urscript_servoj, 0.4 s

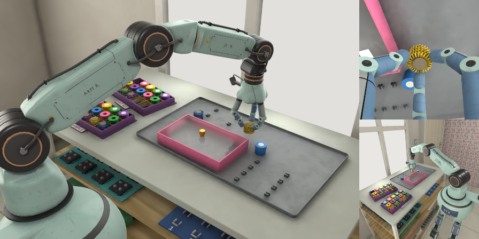R joints 109 63 49 9 71 21, -245 -647 73, 1 0 -100, -69 -72 0, 33, tips 0 -23 147, 21 13 146, -21 13 146. Torso joints 266. Base. Camera -785 312 737, 56 -64 -52, -76 -65 -2
servoj([1.9094, 1.0971, 0.8630, 0.1558, 1.2342, 0.3731])
rq_move(196)
set_thumb([0.000, -0.023, 0.147])
set_index([0.021, 0.013, 0.146])
set_middle([-0.021, 0.013, 0.146])
set_torso([0.266])
set_base([0.000, 0.000, 0.0000])

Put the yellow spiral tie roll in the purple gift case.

servoj([1.7977, 0.9322, 1.0928, 0.1660, 1.1516, 0.4218])
rq_move(223)
set_thumb([0.000, -0.020, 0.146])
set_index([0.017, 0.010, 0.145])
set_middle([-0.017, 0.010, 0.145])
